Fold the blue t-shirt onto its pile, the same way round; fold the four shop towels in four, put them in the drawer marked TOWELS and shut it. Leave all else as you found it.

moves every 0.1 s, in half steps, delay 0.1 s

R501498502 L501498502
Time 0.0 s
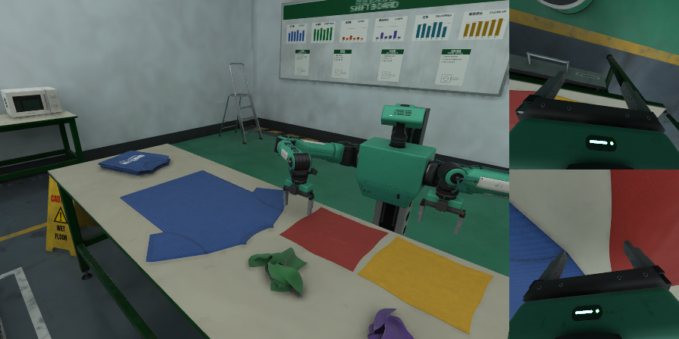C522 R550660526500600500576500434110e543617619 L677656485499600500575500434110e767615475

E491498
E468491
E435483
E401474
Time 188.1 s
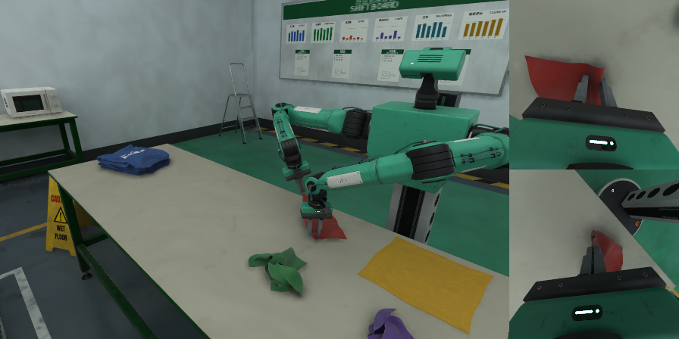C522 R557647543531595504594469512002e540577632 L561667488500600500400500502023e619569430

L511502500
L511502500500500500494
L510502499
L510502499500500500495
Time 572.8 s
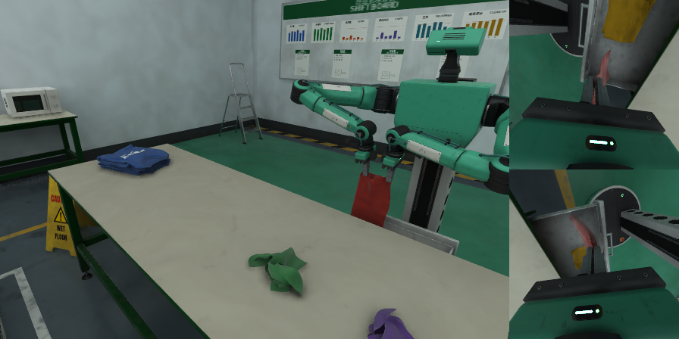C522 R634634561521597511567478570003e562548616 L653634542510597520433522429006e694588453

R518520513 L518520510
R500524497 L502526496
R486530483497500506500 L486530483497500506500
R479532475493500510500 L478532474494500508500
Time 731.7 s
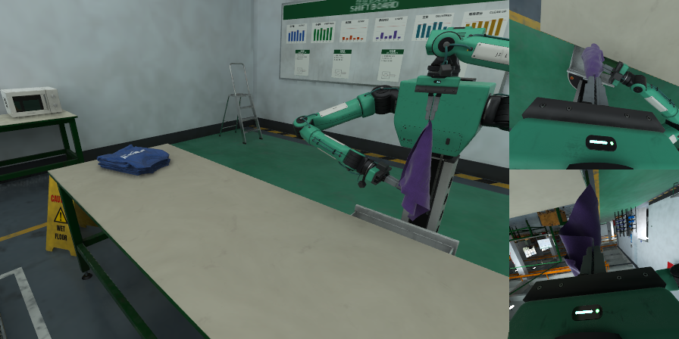C522 R644619496568525431571500570002e567592617 L643552480500600500417500555002e724517441

R494488511507500507500 L510506499503506503500
R488484517512500513500e473412487 L517510498504508504500
R485480519518500516500e471384481 L521514496506510506500
R482478522521500519500e479384481 L524516494507510507500
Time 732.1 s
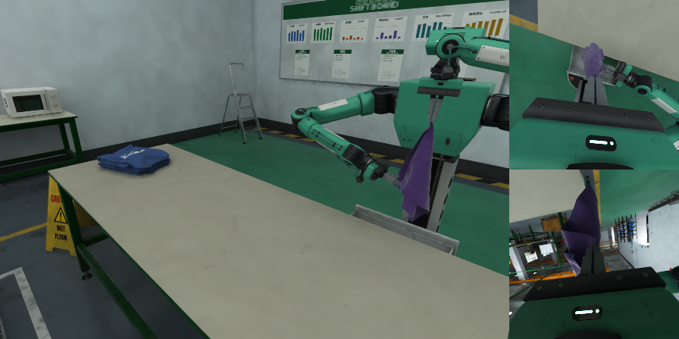C522 R641616499565536433571500570002e563575616 L646555480497600502420496560002e728520438

R485478522519498520500e486392485 L523516495505510509500
R485478522518498519500e492398486 L523516498505510509500
R485476522519498517500 L521516499507512507500
R485478522521498519500 L521518499507512507500
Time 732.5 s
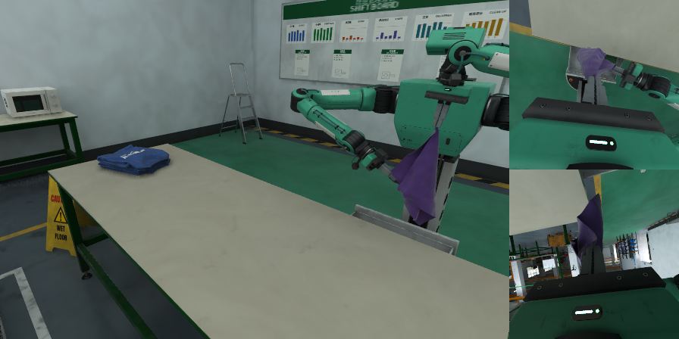C522 R637612504560553440571500571002e561552613 L650559479491599507425489566002e735525435

R488478522519498520500 L523518498506510506500
R490476521518500519500 L523518498506510506500
R488476520518500519500e515428486 L521518499505510509500
R490478521518500519500 L523520501504510507500
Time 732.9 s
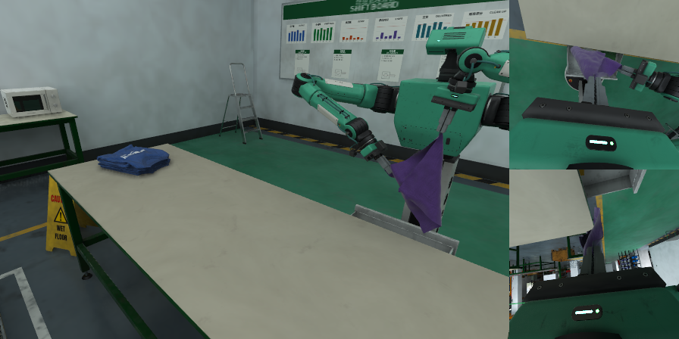C522 R634608508551568448571500571002e563535612 L654563478487598512431482570002e742530432

R491476520519498520500 L523520501504510507500
R491476520521498519500 L520520501504508507500e530518494
R492474518519500517500 L520522501503508506500
R491476520518500519500 L521522502503508506500
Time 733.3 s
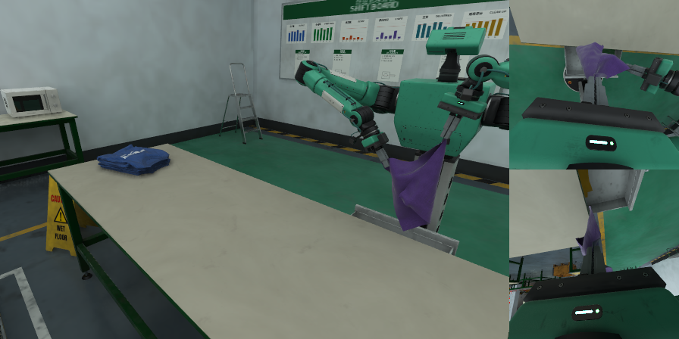C522 R632602513540583460571500571002e567522610 L659568478483597516438477575002e748535431

R491476520518498519500 L523522503504508507500
R492474518518498519500e523452484 L523522503504508507500
R494474520518500519500e525450482 L521522502503508506500
R494474520518500519500e525454482 L523524503503508506500
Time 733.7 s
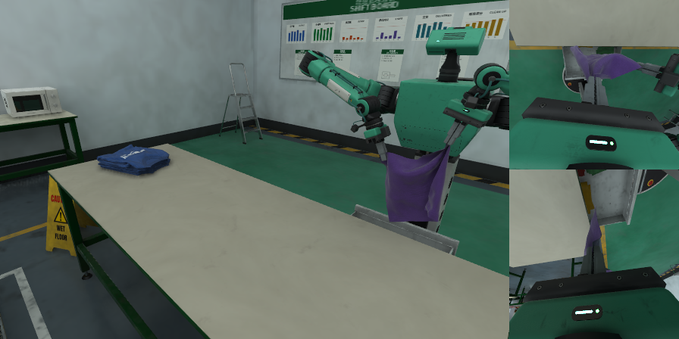C522 R630597517527592472570501571002e571512607 L663574478480596519443472578002e755540430

R494474520519500517500e525458479 L521524505503508506500
R492474518519500517500 L523524503501508507500
R492472518518498519500 L521526505503508509500
R495472518518498519500 L522526506504508507500
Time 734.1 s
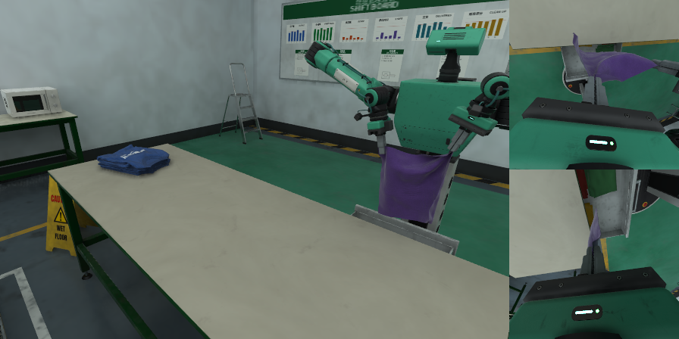C522 R628591520515598485569500572002e577503604 L668580479476594522449468580002e762545430

R497472517518500519500 L522526506503508506500
R497474517517500517500 L520524506503508506500
R497476514515500516500e529466475 L518522508503506506500
R497482511512500513500e525474479 L514516506501504504500
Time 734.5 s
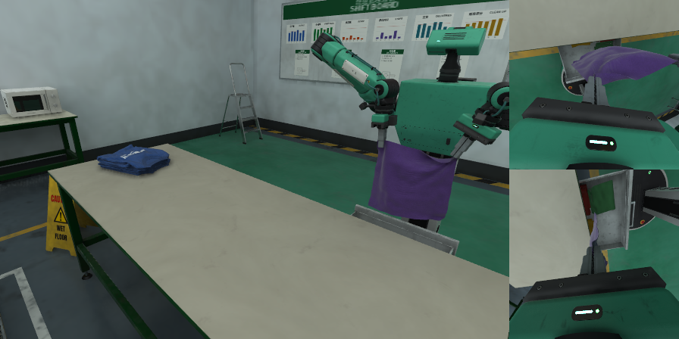C522 R627586523502600497570501572002e583495600 L672585480473593525455465582002e769549430

R500488508508500509500e517484483 L511512506501504501500
R500494506506500503500
R498496504
hold
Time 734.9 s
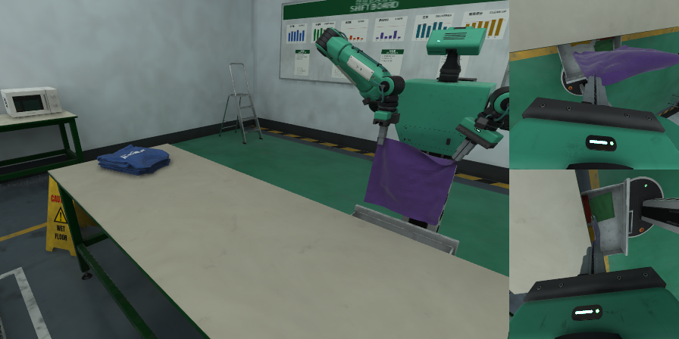C522 R627585524500600500570500572002e585493598 L673586480473593526456464582002e771550430

hold
hold
hold
L500498503
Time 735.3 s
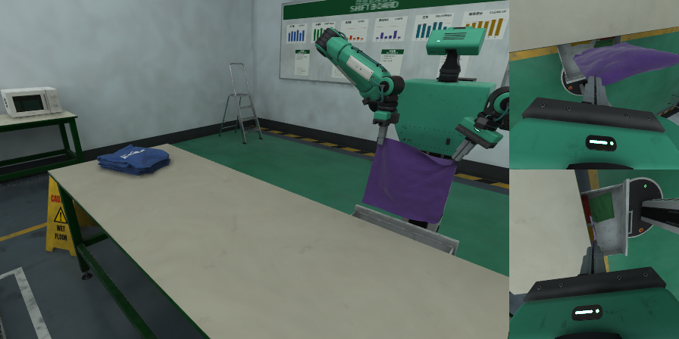C522 R627585524500600500570500572002e585493598 L673586480473593526456464582002e771550430

L498500504
R498500504
hold
R501498504
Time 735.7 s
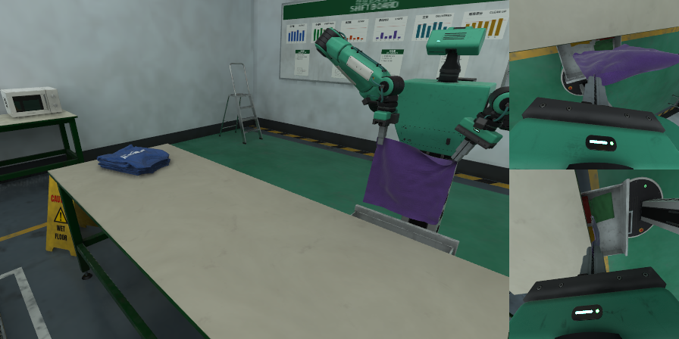C522 R627585524500600500570500572002e585493598 L672586480473593526456464582002e770550430

hold
hold
hold
hold
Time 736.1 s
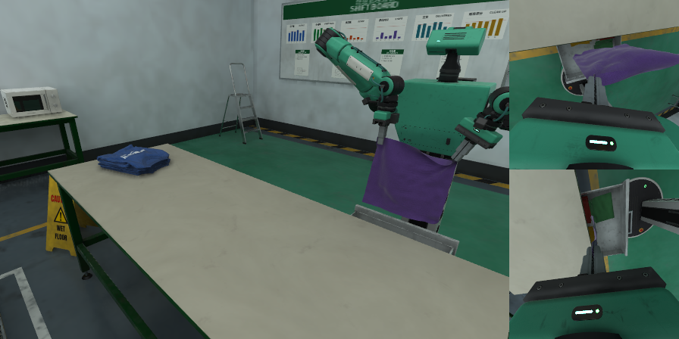C522 R627585524500600500570500572002e585493598 L672586480473593526456464582002e770550430

hold
hold
hold
hold
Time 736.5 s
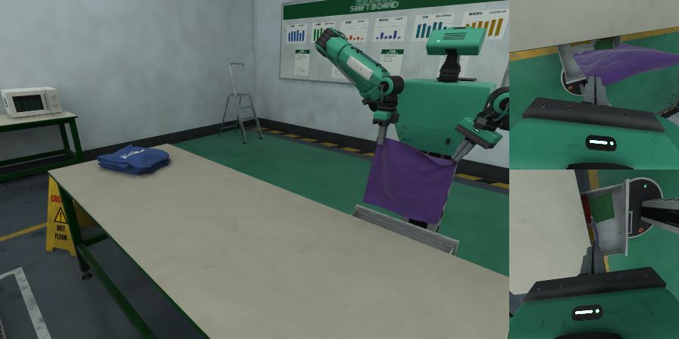C522 R627585524500600500570500572002e585493598 L672586480473593526456464582002e770550430

hold
hold
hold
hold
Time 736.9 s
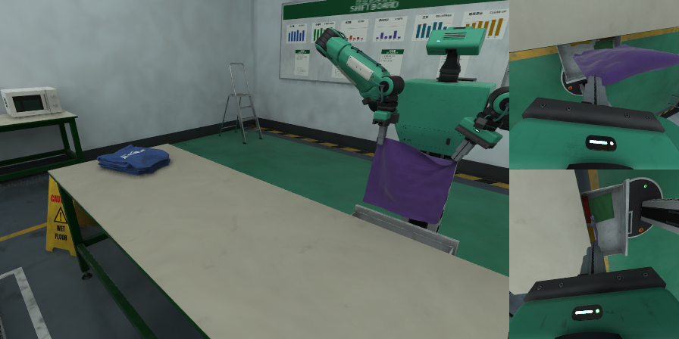C522 R627585524500600500570500572002e585493598 L672586480473593526456464582002e770550430

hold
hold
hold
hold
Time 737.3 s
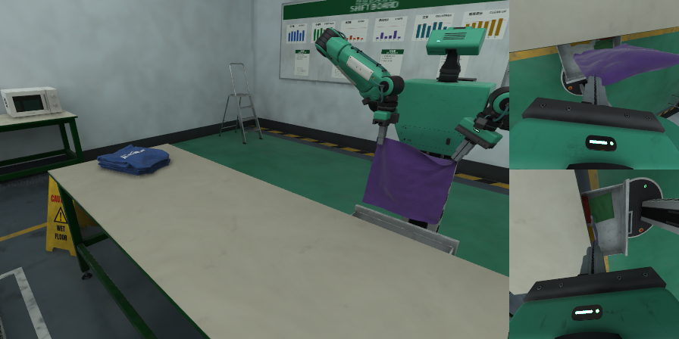C522 R627585524500600500570500572002e585493598 L672586480473593526456464582002e770550430

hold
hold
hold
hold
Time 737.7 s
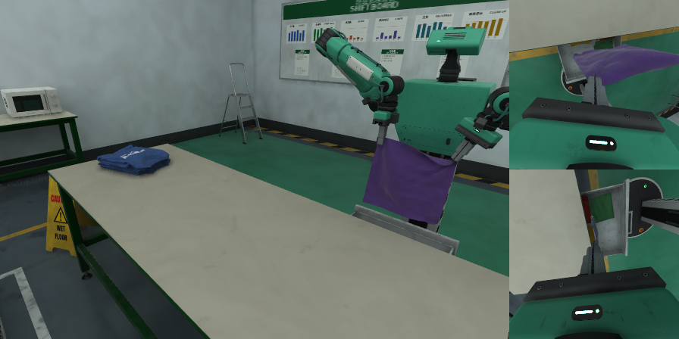C522 R627585524500600500570500572002e585493598 L672586480473593526456464582002e770550430

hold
R500502503 L501500504
R503512506 L504510504
R504528510501498499500 L508526506
R505544514503498497500 L513544507503500497500e514516500
R507558516503500497500 L512558510e510518502
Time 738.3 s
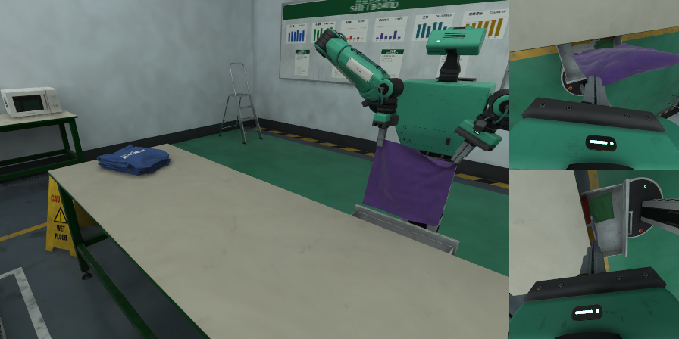C522 R627590525501600501569499572002e584495596 L674590481474593526456464582002e772553431

R508564514503500497500e492520469 L511566509503500497500
R510566513503500497500e490526466 L510566510503500497500
R507566510503500497500e474552467 L508564509503500497500
R501564504e468562472 L503562506503500497500
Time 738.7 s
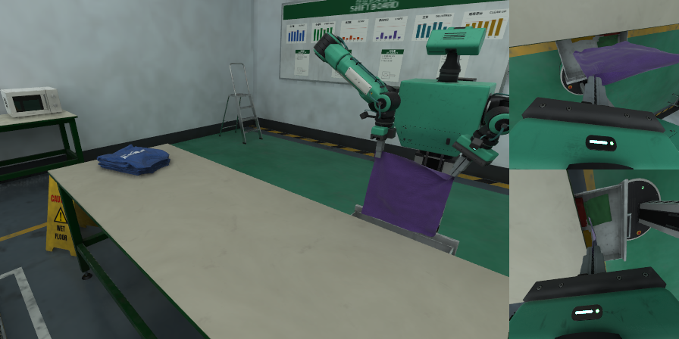C522 R629606528503600504569495572002e580502590 L676606482476593529455463581002e774558431

R488558490502500496500e477554473 L486556491504500496500
R475550477506500494500 L475548477506500494500
R467536468507500493500 L465536467506500494500
R461526462506500494500e472564488 L461526462506500494500
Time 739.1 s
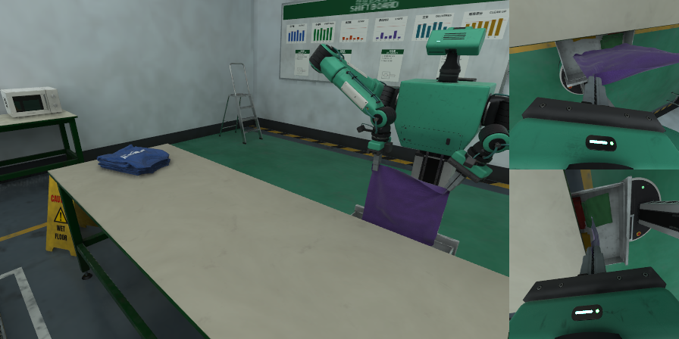C522 R625616524506600507569490572002e576512584 L672616479479592532453462580002e769563430

R456518459506500494500e473564489 L456518459506500494500
R454516458506500494500e485548484 L453514456506500494500
R454512455504500496500e495534477 L454510455504500496500
R456512454504500496500e499530473 L454510455504500496500
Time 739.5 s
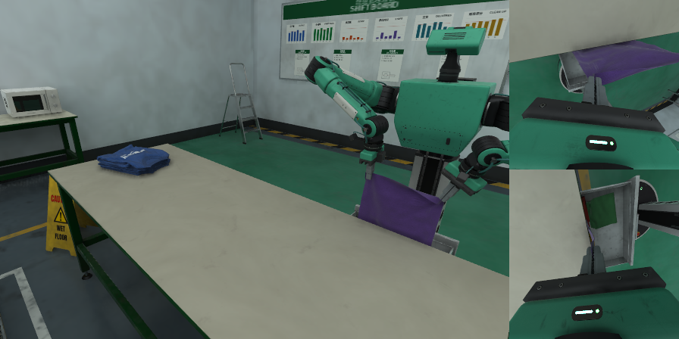C522 R616620514511599512568484571002e573523581 L663621469484592537452460578002e761565429

R457510455504500496500e501528475 L456510456
R456510456e502528473 L456510456501500499500
R454510455500500497500e504526472 L453508456504500499500
R454510455503500497500 L453508456
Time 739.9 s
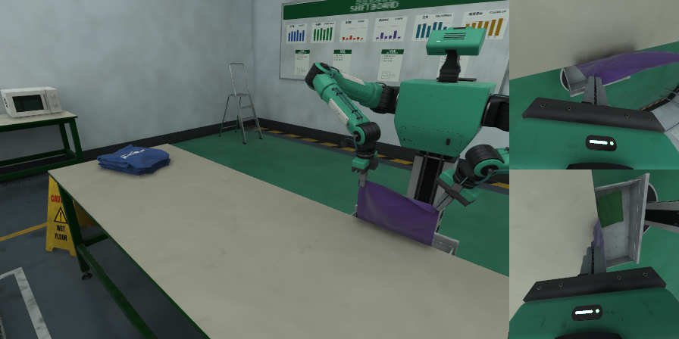C522 R606622504513598515568480571002e573528576 L653623459486591539451459577002e751567429

R454510455 L456510456501500499500
R456510456501500499500 L456510456500500497500
R454512455499500501500 L454512455500500500500
R454516455496500504500e512526464 L452514455496500504500e450504506
